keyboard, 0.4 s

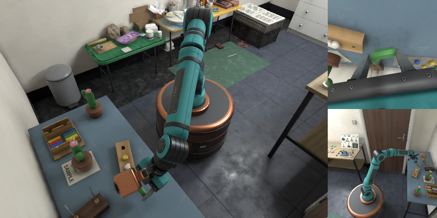R -89 785 340, -53 81 -25, 67 22 -71, 60. Base. Camera 836, 0 72 69, 100 0 0

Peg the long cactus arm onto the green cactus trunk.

> r29 w48 i17 q23 j17 x10
